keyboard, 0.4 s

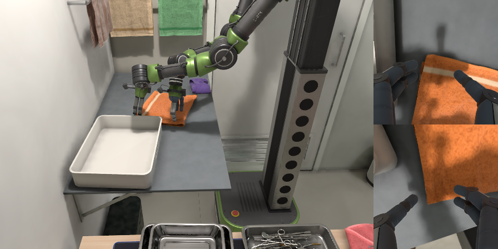R -50 718 1166, 2 100 9, 23 -9 97, 61, tips 0 -40 145, 12 39 146, -12 39 146. L -229 716 1210, -20 98 10, 8 -9 99, 62, tips 0 40 145, 12 -39 146, -12 -39 147. Base. Camera 781, 0 56 83, 100 1 0

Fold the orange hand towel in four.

R> d9 f34 w2 z2 L> d12 f34 s1 e4 l2 z2
